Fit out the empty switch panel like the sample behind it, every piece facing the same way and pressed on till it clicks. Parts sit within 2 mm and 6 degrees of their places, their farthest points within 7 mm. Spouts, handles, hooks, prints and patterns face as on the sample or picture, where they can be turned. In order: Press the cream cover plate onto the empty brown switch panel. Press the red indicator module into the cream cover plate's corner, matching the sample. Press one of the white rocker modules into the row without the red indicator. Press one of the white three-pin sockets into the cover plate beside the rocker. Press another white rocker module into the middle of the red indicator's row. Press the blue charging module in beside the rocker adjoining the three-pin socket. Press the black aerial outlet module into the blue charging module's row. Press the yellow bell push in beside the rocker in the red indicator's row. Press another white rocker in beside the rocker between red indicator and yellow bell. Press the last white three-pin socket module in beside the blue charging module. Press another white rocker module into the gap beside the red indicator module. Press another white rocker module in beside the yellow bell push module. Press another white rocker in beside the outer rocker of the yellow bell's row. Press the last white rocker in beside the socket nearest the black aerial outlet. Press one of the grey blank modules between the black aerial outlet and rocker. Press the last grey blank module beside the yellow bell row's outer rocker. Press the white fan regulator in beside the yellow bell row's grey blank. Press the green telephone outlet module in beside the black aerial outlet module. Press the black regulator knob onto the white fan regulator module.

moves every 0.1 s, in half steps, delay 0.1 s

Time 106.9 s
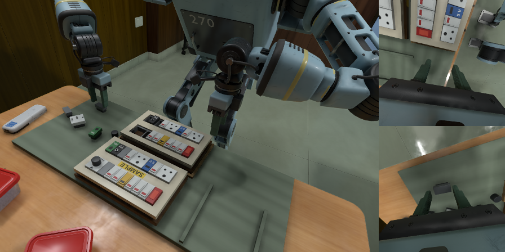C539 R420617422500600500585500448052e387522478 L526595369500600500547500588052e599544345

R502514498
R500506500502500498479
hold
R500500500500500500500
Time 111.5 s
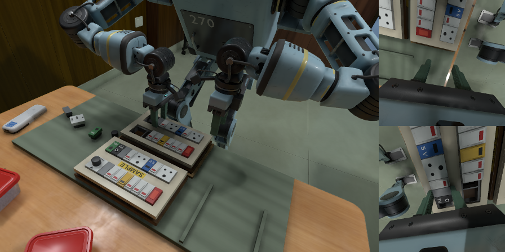C539 R480615396500600500453500412042e413552432 L526595369500600500547500588052e599545345

R500516500
R500504500500500500510
R500502500
hold
hold
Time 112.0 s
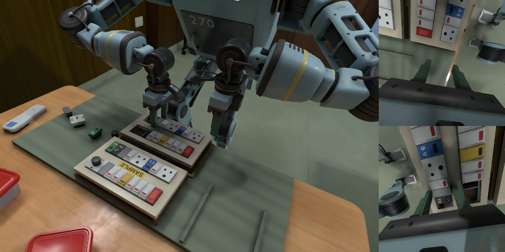C539 R479615396500600500453500412052e413552432 L526595368500600500547500589052e599545345

R500498500
R500494500
R500486500
R496474501
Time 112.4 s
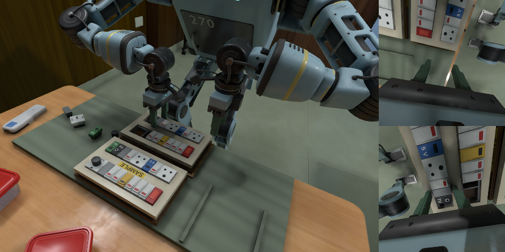C539 R480614396500600500453500412052e413552432 L526595368500600500547500588052e599545345

R485466503500498500500
R462470507500490500500
R437478510502482500500
R408488515500474500500e440456558
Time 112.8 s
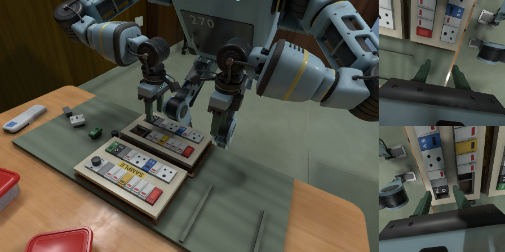C539 R474608397500600500458500409052e409548434 L526595368500600500547500589052e599545345

R388498519500464500500
R378500519500450500500
R374500520500440500500
R374502520500436500500
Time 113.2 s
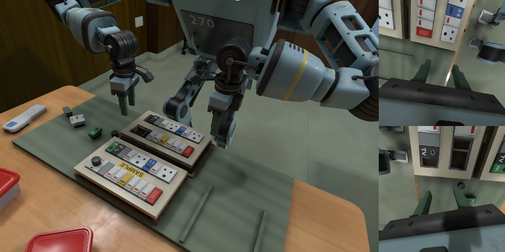C539 R450607401500600500488500401052e396539450 L526595369500600500547500589052e599545345

R372502520500432500500
R372508520500434500500e477460575
R374516520500438502500e486468562
R376526521500444502500e492480553
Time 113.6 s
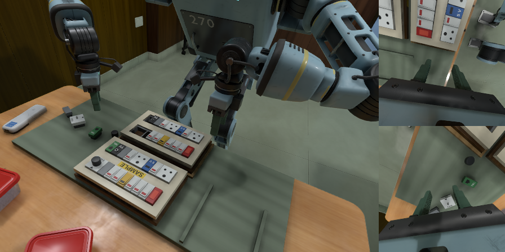C539 R422608406501600500535500406052e388529468 L526595368500600500547500589052e599545345

R382534520500454500500e496492542
R401534515500468500500e499498526
R424530512500478502500e500502512
R454520507500486502500
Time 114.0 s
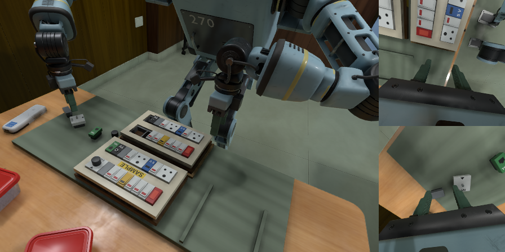C539 R398615410501600501561500421052e387527478 L526595368500600500547500589052e599545345

R477510504
hold
hold
R500502500
hold
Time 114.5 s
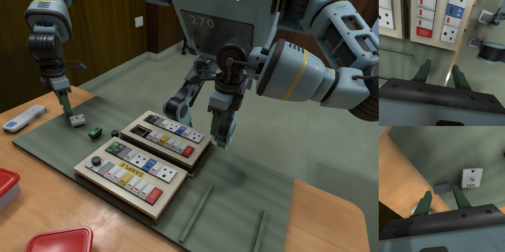C539 R394617411500600501565500424052e387527478 L526595368500600500547500588052e599545345

R500500500
hold
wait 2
R502510500
R502520498
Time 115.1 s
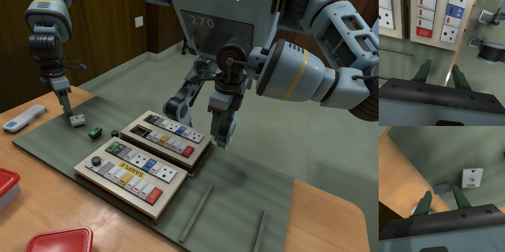C539 R394617411500600501564501424052e387527478 L526595369500600500547500588052e599545345

R502516498
R500506500500500500479
hold
hold
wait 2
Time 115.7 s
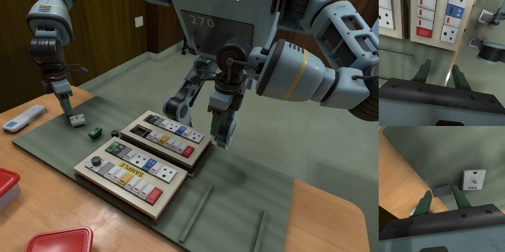C539 R394620411500600501564501424052e388528477 L526595369500600500547500588052e599545345

hold
hold
hold
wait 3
R502496498
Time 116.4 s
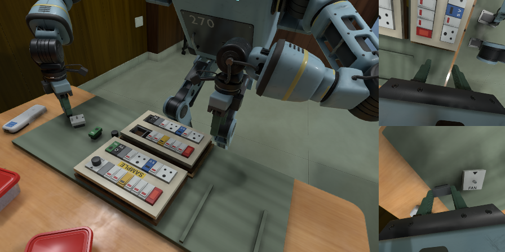C539 R394620411500600501564501424042e387528477 L526595369500600500547500588052e599545345

R507488497500502500500
R518472493500506500500
R533456488500512500500
R555444478500520500500
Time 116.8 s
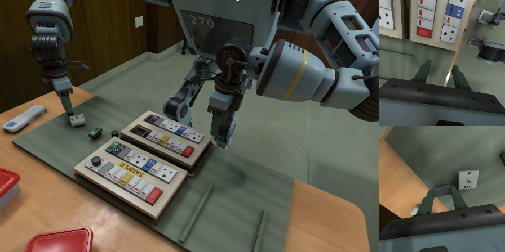C539 R397616410500600500562500422042e387528478 L526595369500600500547500588052e599545345

R575440472500530500500
R594450465500540498500e503494454
R608464460500546498500e507502434
R617480455502554500500e514516419
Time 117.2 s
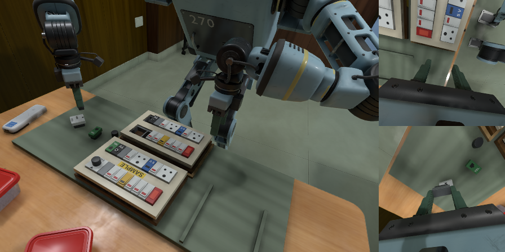C539 R414604403500600500541500409042e387526472 L526595369500600500547500589052e599545345

R619492454502560500500e524528409
R619498454500562500500e532530406
R621502456500562498500e541532406
R619500456498556498500e549532408
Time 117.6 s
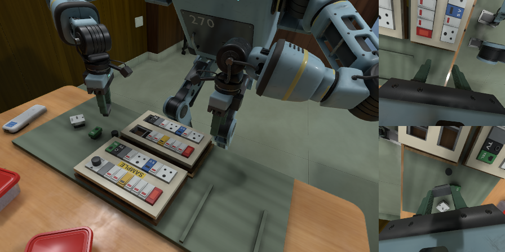C539 R440603393500600501498501400042e392531453 L526595368500600500547500588052e599545345

R612500459500552500500e556532413
R599504462500544500500e556530423
R584508467500534500500e553526439
R561516477500524500500e543522457
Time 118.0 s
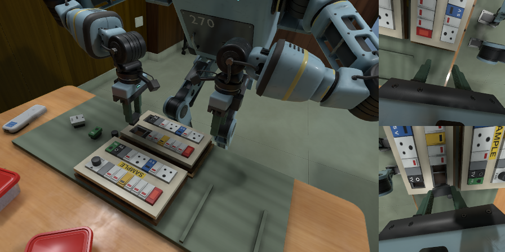C539 R463603384500600501463501407042e404537434 L526596369500600500547500588052e599545345

R542518484498516500500
R524514492498510498500
R511508496
R502504498500502500500
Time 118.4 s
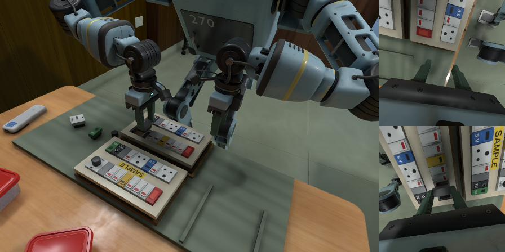C539 R471606381501600500453501412042e411541427 L526595369500600500547500588052e599545345

hold
hold
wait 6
R500512500
R500524498
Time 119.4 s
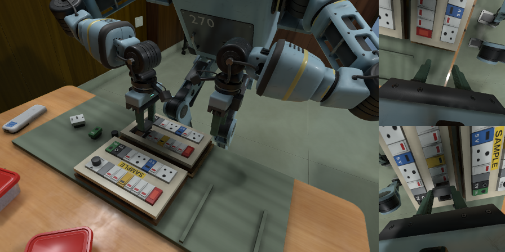C539 R471607381500600500453501412042e411542427 L526595368500600500547500589052e599544345

R502524498
R500516500500498500500
R500514500
R500516500
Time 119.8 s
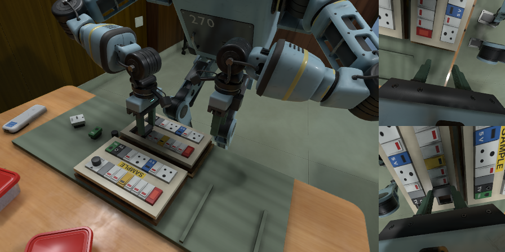C539 R471611380500600501453501412042e412544427 L526595368500600500547500589052e599544345

R502520500
R502526500
R502534500
R502538500
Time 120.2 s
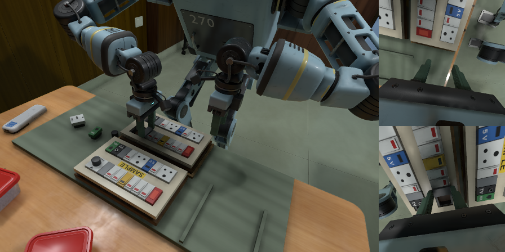C539 R471613380500600501453500412042e413545428 L526595369500600500547500588052e599544345

R502538502
hold
hold
hold
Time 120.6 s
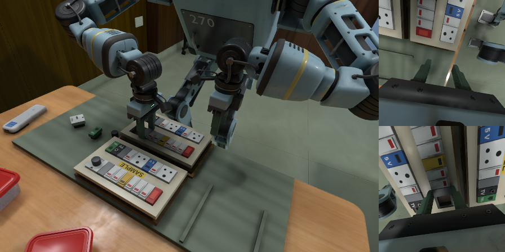C539 R471615380499600501453500412042e413546428 L526595369500600500547500588052e599545345

R502516500
R502504500500500498510
R502500500
hold
hold
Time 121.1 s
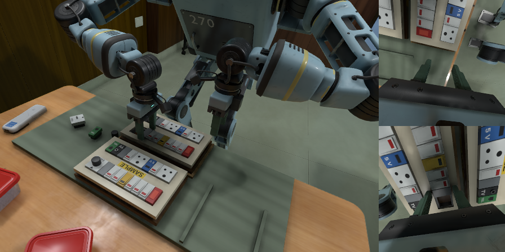C539 R471615380500600501453501412052e413546428 L526595368500600500547500589052e599545345

R500498500500502500500
R498494500500510500500
R498488502500522500500
R493476503500548500500e491494506
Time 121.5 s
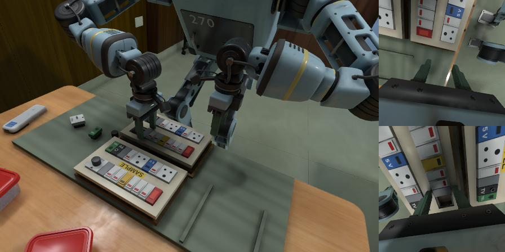C539 R471614380500600501449501414052e413546428 L526595368500600500547500588052e599544345

R485466503500572500500e486494511
R475468505500586500500e482500521
R466478510500594500500e480508531
R455490514500596500500e474510540
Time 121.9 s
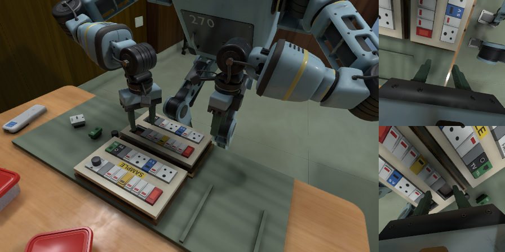C539 R468608381500600500416500446052e410546431 L526595369500600500547500589052e599545345

R442498515500596500500e470510547
R429500519500596500500e467508557
R420500521500594500500e465502564
R413502526500594500500e466498569
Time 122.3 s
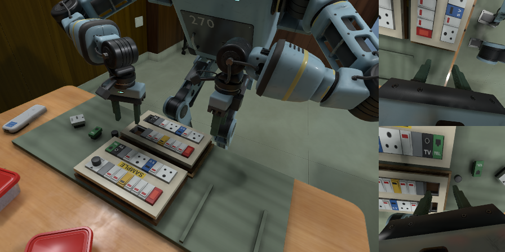C539 R454607385500600500403500524052e404548441 L526595368500600500547500589052e599545345

R407500527500596500500e468496569
R405500526500596500500e471494568
R408502525500594500500e475490564
R411502526500594500500e480490559
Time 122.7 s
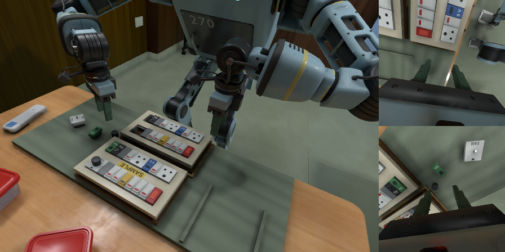C539 R436607390500600500436500577052e397547456 L526595369500600500547500588052e599545345

R416502522500596500500e484490552
R427510520500596498500
R435516518500594498500
R450528515502594500500
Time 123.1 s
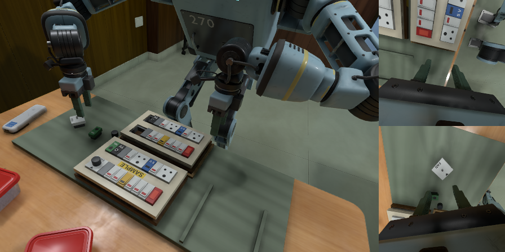C539 R416608396500600500512500599052e394545468 L526595369500600500547500589052e599545345

R461536511502594500500
R474536507500590500500e506514511
R483530505500584500500e505510507
R491520502500560500500
